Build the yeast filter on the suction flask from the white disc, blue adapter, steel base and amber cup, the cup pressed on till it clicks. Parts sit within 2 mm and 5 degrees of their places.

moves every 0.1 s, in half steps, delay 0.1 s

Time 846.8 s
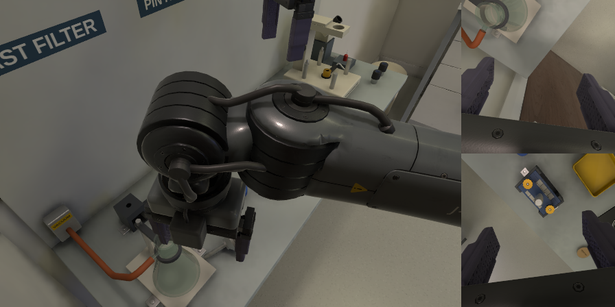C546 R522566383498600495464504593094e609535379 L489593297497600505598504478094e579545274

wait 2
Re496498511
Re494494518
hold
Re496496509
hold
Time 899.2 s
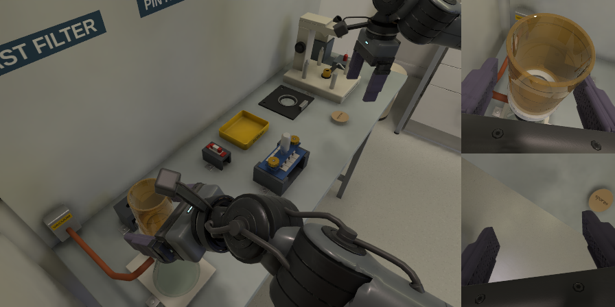C546 R578605406496600495491504599094e661573382 L467601313426554540547500588086e576560233

L523492486
L542488476500498500500
L555486471500496500500
L560488467500492500500
L562490465500488500500
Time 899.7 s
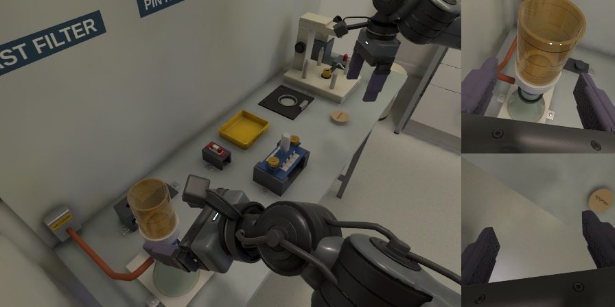C546 R578605406496600495491504599094e661573382 L477598307425554538545500589086e584557228

L561494463500484500500
L561498463500482500500e582500501
L552502469502482500500
L536504479502484500500
L520502487500490500500
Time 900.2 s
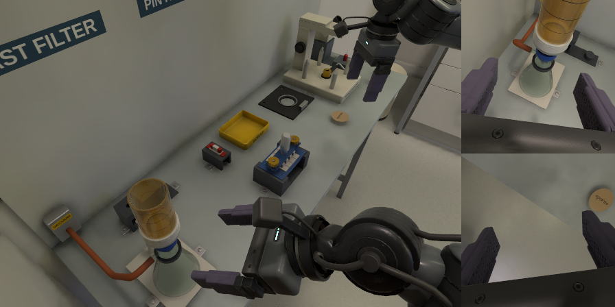C546 R579605406496600495491504599094e661573382 L493597297420554525530499595086e607556227

L507500494
hold
hold
hold
hold
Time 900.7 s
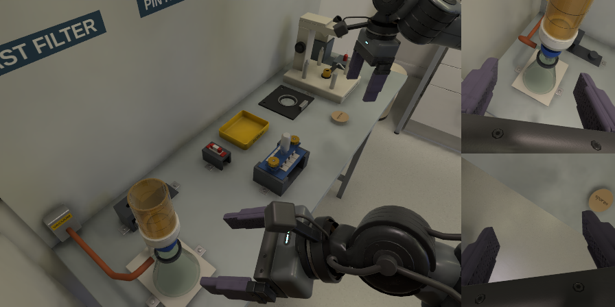C546 R578605406496600495491504599094e661573382 L494597296420554524528500596086e609556227

hold
hold
hold
hold
hold
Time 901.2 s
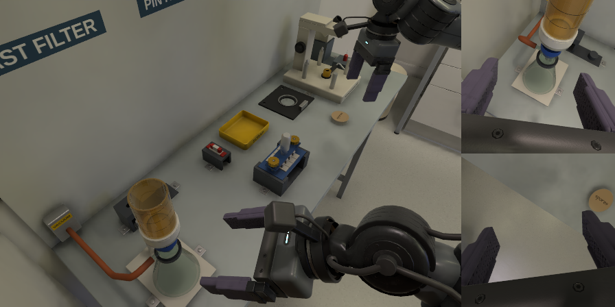C546 R578605406496600495491504599094e661573382 L494597296420554524528500596086e609556227

done
